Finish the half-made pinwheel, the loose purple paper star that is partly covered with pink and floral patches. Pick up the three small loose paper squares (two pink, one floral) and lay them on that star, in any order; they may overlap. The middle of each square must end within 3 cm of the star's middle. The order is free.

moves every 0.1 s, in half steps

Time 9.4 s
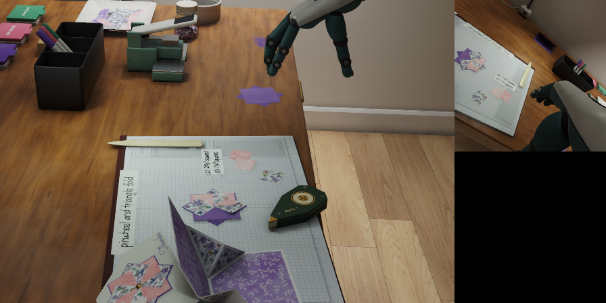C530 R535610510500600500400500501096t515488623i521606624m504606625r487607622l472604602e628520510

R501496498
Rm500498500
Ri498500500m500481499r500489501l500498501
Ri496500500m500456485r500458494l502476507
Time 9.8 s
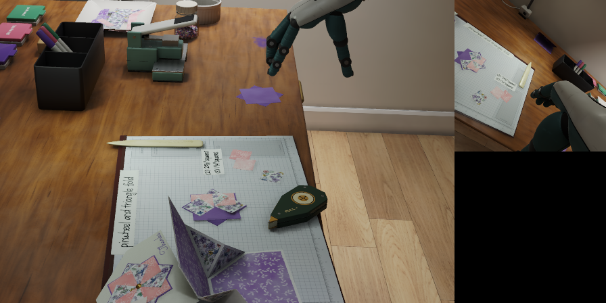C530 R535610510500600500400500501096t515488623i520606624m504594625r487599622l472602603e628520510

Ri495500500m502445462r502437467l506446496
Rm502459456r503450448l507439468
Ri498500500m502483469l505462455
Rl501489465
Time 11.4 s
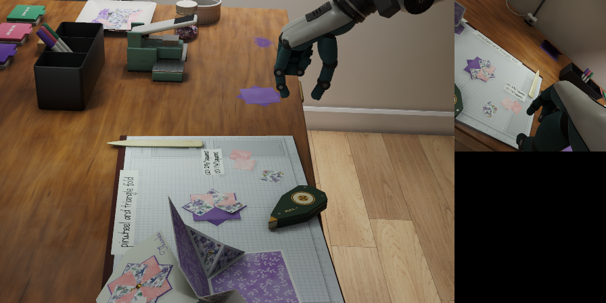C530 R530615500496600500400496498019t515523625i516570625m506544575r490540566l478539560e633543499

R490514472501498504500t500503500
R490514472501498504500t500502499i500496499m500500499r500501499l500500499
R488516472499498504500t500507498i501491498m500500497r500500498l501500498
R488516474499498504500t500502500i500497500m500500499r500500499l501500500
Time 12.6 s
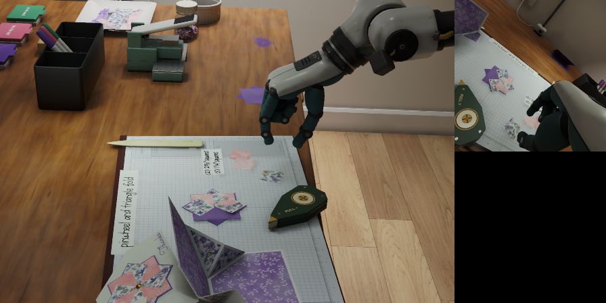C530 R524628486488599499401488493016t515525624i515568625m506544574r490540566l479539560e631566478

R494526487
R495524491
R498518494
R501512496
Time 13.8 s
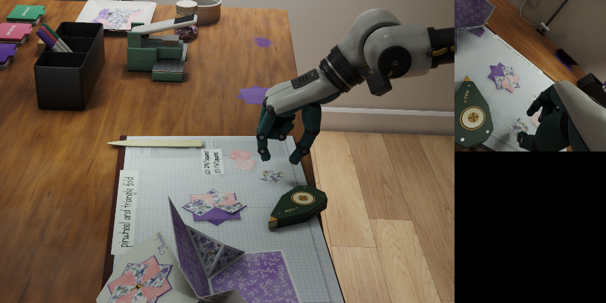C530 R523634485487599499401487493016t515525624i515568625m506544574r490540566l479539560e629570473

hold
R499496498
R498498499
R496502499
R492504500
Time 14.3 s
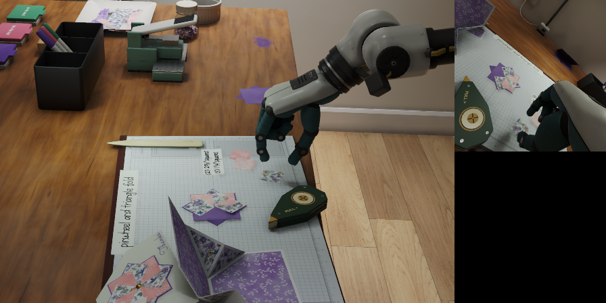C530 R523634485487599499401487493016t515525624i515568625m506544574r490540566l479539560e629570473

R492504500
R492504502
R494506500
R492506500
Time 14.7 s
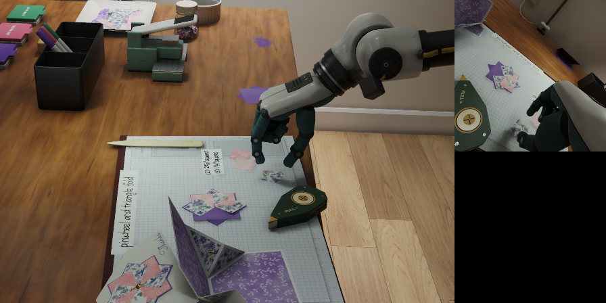C530 R521636485487599499401487493016t515525624i515568625m506544574r490540566l479539560e627571472

R492504500
R492504502
R494506502
R495506504
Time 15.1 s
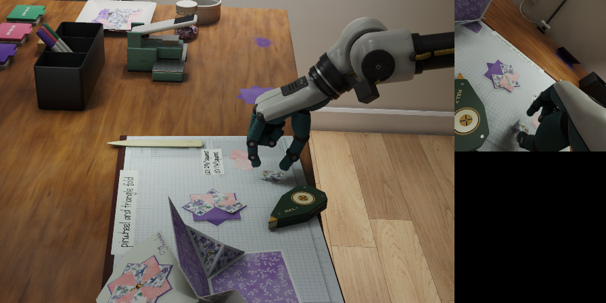C530 R520637486487599499401487493016t515525624i515568625m506544574r490540566l479539560e625571471

R495506504
R495508504
R496508501
R494506502
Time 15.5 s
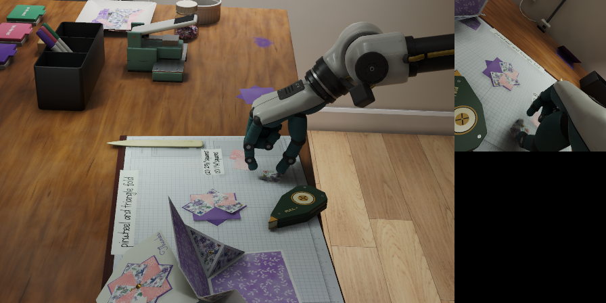C530 R519640487487599499401487493016t515525624i515568625m506544574r490540566l479539560e623572471

R495506504
R495506504
R497508503
R499498498
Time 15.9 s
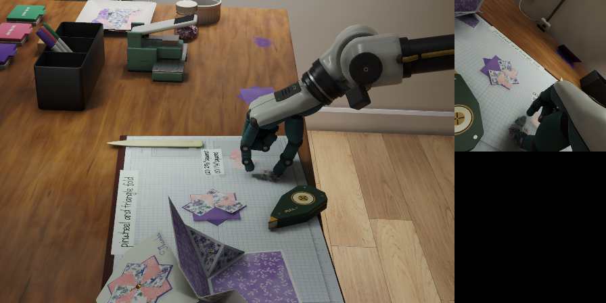C530 R518641488487599499401487493016t516524624i515568625m506544574r490540566l479539560e621572470

Rt499501500
hold
hold
R501498498
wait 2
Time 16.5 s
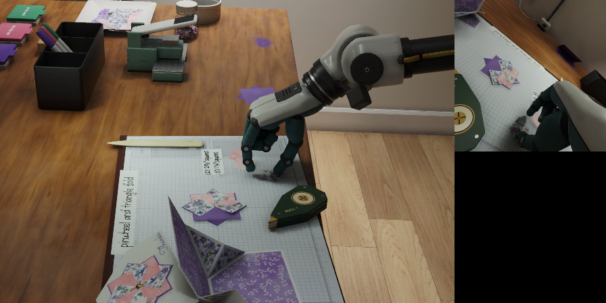C530 R518641488487599499401487493015t515525624i515568625m506544574r490540566l479539560e621572470

R506500498
R512500499
R527500499
R542500500
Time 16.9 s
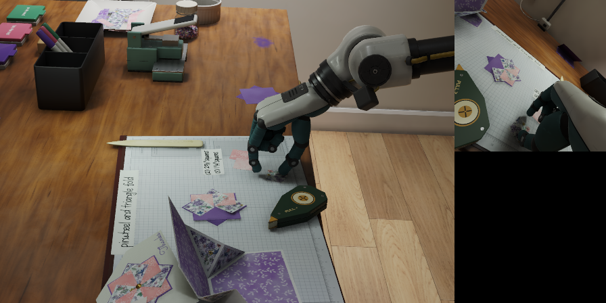C530 R522641488487599499401487493013t515527624i515568625m506544574r490540566l479539560e624571471

R544500502
R532500501t500497501
R517496501
R508492500t500496501
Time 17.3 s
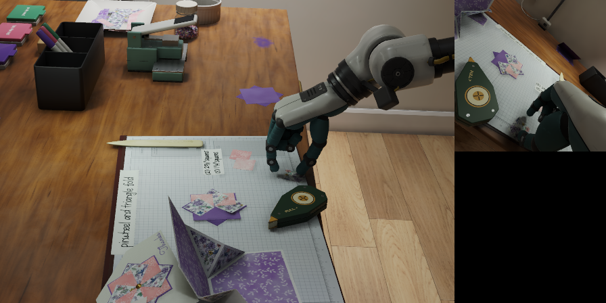C530 R527640489487599499401487493015t515526625i515568625m506544574r490540566l479539560e630569474

R507494502t500496501
R510498507t500499500
R510502507t500501500
R507504502
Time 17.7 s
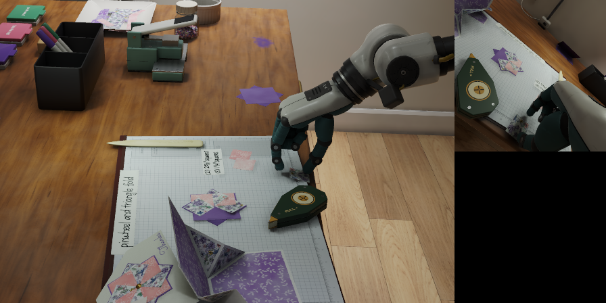C530 R529641490487599499401487493017t515524625i515568625m506544574r490540566l479539560e632568475

R502504499
hold
hold
Rt500500499
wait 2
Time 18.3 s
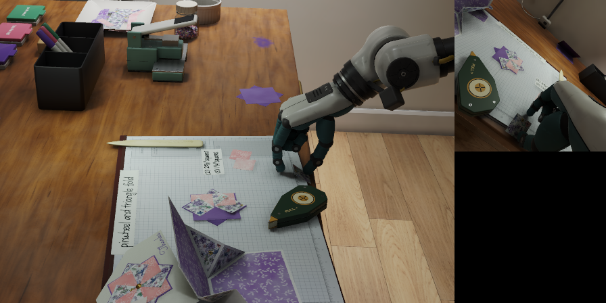C530 R530642490487599499401487493016t515525624i515568625m506544574r490540566l479539560e632568475

Ri500499500
R501498498t500504500i500495500
R506498498
R508498500i500495500
R506498498t500503500i500495500
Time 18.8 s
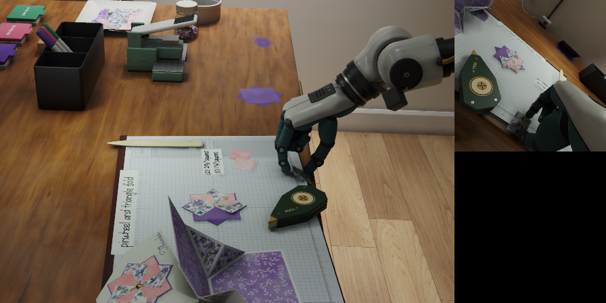C530 R531642490487599499401487493009t515529624i515563625m506544574r490540566l479539560e633568475

R506498498t500503500i501495500
R506498498i501495500
R506496500t500503500i501495500
R506496498t500503500i501495500
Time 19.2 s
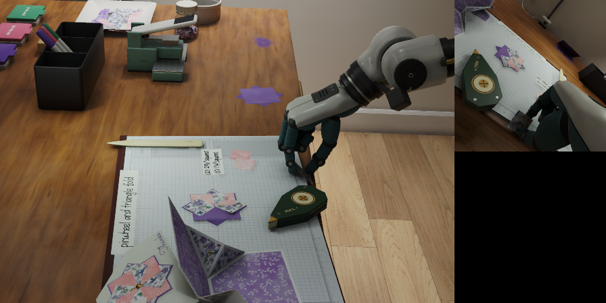C530 R532642490487599499401487493003t515532624i516557626m506544574r490540566l479539560e634567476

R506494498t500503500i500495500
R504492499t500503501i500495500
R501488498t499503500i500495499
R499486496t500504500i501494498
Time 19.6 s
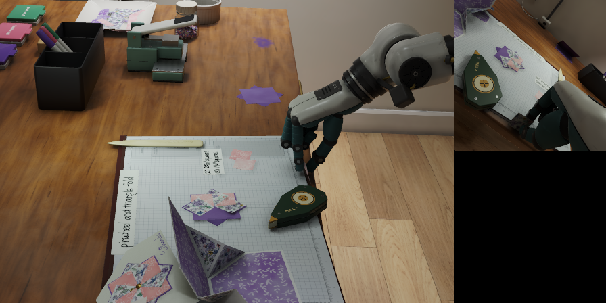C530 R533640490487599499401487493000t515536624i517551625m506544574r490540566l479539560e635566477

R495482497t500506500
R489476499
R479470498t500507500
R474470497t500508499
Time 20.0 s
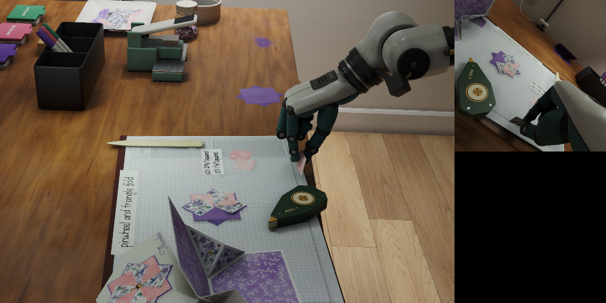C530 R530636490487599499401487493000t515538626i517552625m506544574r490540566l479539560e635565479

R480480495i500499500
Rt501508497i501495498m500500499l500500499
Rt501512495i502489496m500500497r500500497l500500498
Rt502515494i503486495l501500497
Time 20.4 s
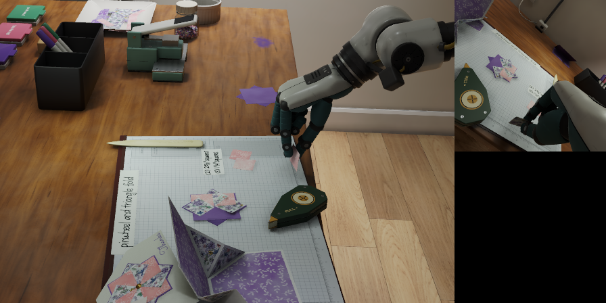C530 R528634490487599499401487493000t515539625i517553626m506544572r490540564l479539558e633565479

Rm500500497r500500497
Rm500500497r500500497l501501497
Ri500487495m500500497r500500497
R497494497499502498500m500500497r500500497l500500498
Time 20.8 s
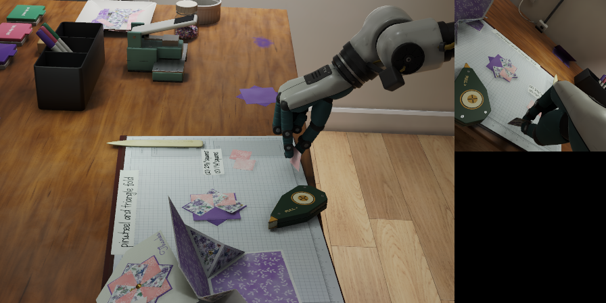C530 R528634490487599499401487493000t514541625i517552626m506544569r491540561l479540555e633565479

R483486486500502492500m500500497r500500497l500500498
R465476473500500485500m500500497l500500498
R441472455503500474500m500500497r500501498l500501498
R422472439503500466500m500500497
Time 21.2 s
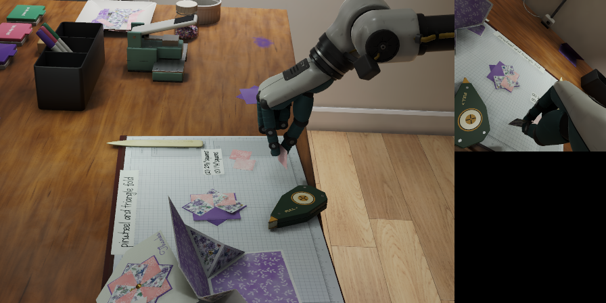C530 R521630484500600500400500493000t513541624i516552626m506544565r491540558l479540552e625570474

R409480431503500462500m500501498r499501499l500501499
R409496431503500462500r499501499l500501499
R421518435502500464500m500501499
R432534445503500466500r500501499l500501499
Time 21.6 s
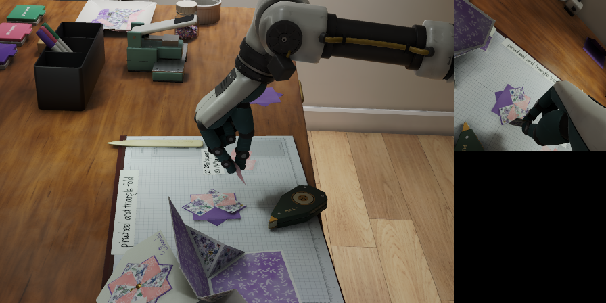C530 R504632470526596501404526494000t513541624i516553626m506545563r490541557l478541552e595575454

R453538460502498472500r500501499
R474532476503498482500
R495524491502500491500r500502499
R501512498
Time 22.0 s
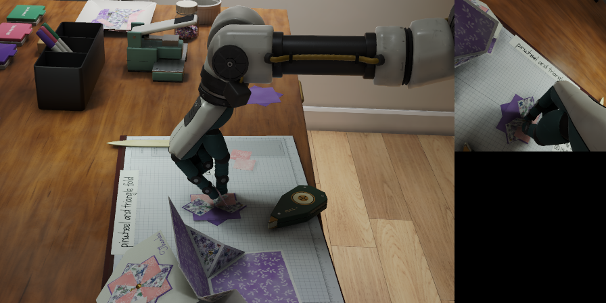C530 R499638466538593502408538493000t513541624i516553626m506545563r490543556l478542551e578570446

R502504499
hold
hold
hold
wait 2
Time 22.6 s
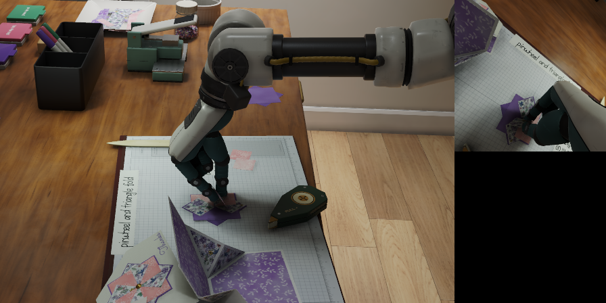C530 R499639466537593502408538493000t513541624i516553626m506545563r490543556l478542551e578570446

R504496499
hold
R504496499
hold
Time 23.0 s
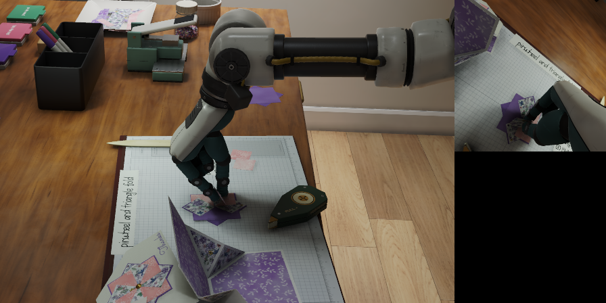C530 R500639466537593502408537493000t513541624i516553626m506545563r490543556l478542551e579570446

R502496499
hold
Rt503510497i502490496m500500501r500499501l500500501
R499496498t502499499i500501499m500499505r500500503l501499504
R498494499501500502500t502488500i499512500m500497508r500498505l501498506
R493492498499500504500t502484500i499515499m500499509r500498508l501498506
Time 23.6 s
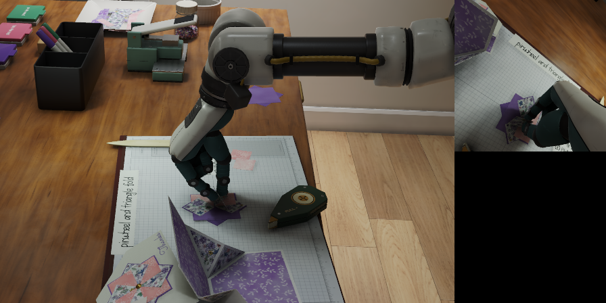C530 R499639466537593502407537493000t514539624i516555625m506543568r490542559l479541554e578570446

R491490496500500508500t501485501i499514500l500499504
R484488496500500515500t500493500i499507500m500501503r500499505l500499503
R486484496499500519500m500500502r500500502
R487478498498500521500r500500501
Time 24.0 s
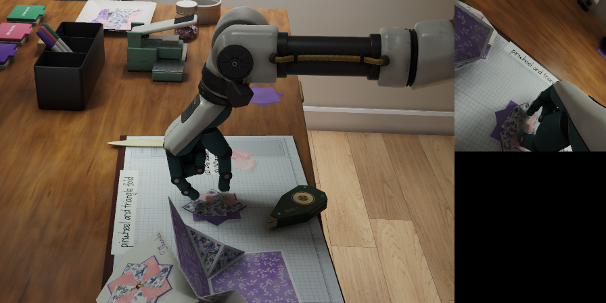C530 R496637466529596502404529493016t515525624i515569625m506543574r490540566l479539559e580571446

R495472506498500521500
R506466519499500519500
R522468541499500519500
R533476563498500523500
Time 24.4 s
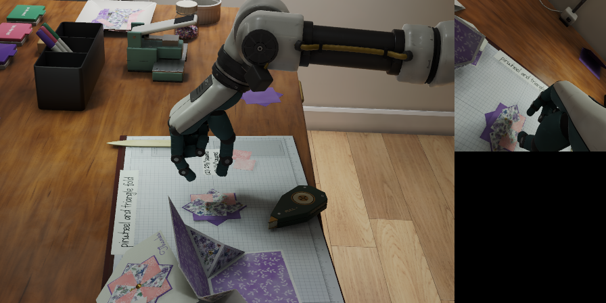C530 R496631470514599501401514493016t515525624i515569625m506543574r490540566l479539559e589574452

R542488580497500526500
R543498585498500528500
R542510581499500525500
R541524576499500525500
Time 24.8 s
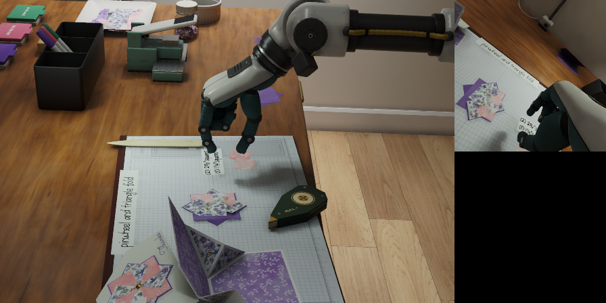C530 R504631487496600500400496493016t515525624i515569625m506543574r490540566l479539559e605572468

R530530560499500519500
R516526533
R505516509
R501506498500500500500
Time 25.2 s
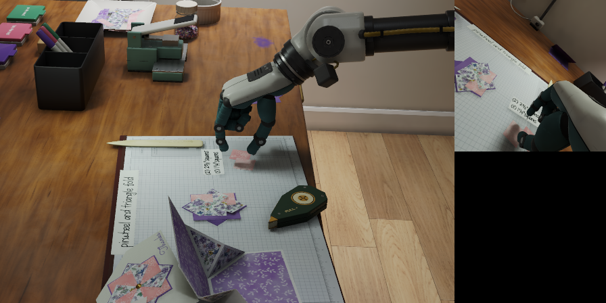C530 R508637496487599499401487493016t515525624i515569625m506543574r490540566l479539559e610570473

hold
hold
R502500499
R502508499
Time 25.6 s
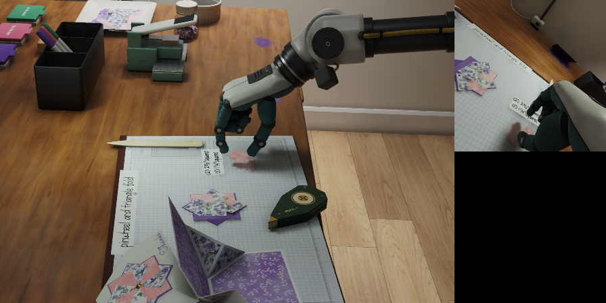C530 R508638496487599499401487493016t515525624i515569625m506543574r490540566l479539559e610570473

R499516498
R499516496
R499510498
R508502498
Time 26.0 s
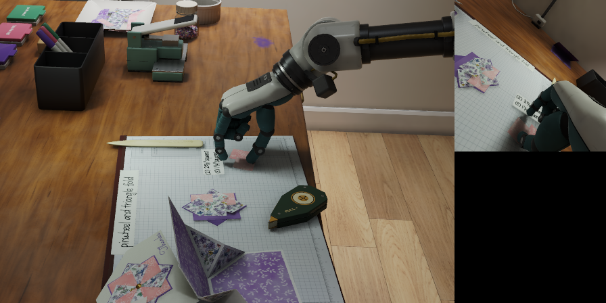C530 R508641496487599499401487493016t515525624i515569625m506543574r490540566l479539559e608571471

R518500499
R534500501
R547500503
R552500501
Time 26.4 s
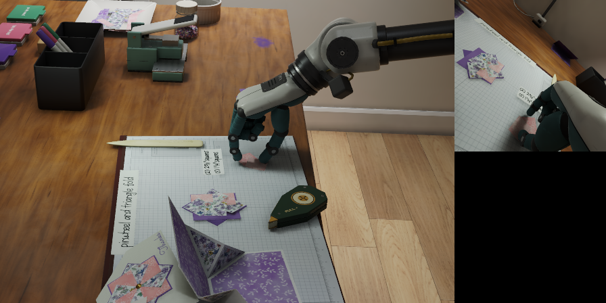C530 R515641496487599499401487493013t515528624i515569625m506543574r490540566l479539559e614570474

R554500501t500497501
R554500501t500496501
R552500501
R540500501t500495501
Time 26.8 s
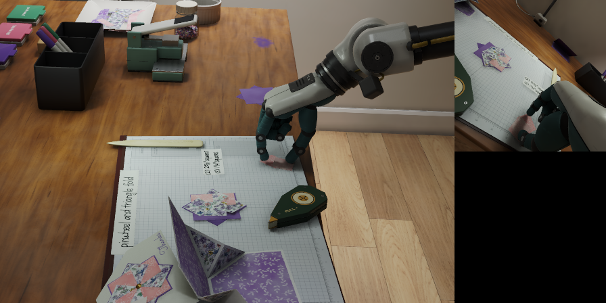C530 R525641497487599499401487493013t515528624i515569625m506543574r490540566l479539559e625567478

R527498500
R515496500t500495501
R508494498t500496501
R506494498
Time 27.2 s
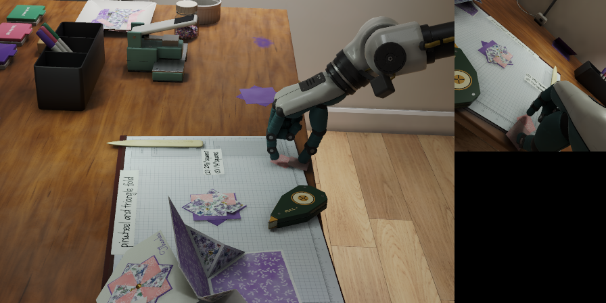C530 R528640497487599499401487493018t515523625i515569625m506543574r490540566l479539559e629566479

R508498498t500501500
R508504498t500503499
R504504499
R499502498
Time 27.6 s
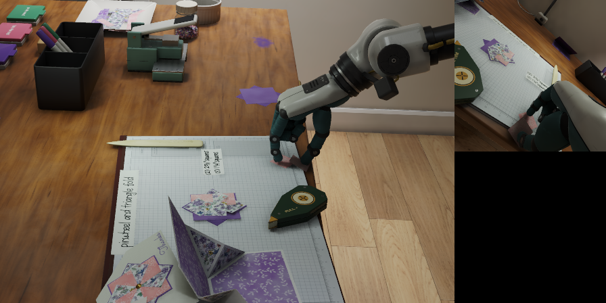C530 R529641497487599499401487493016t515525624i515569625m506543574r490540566l479539559e630565480

hold
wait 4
R497498497
hold
hold
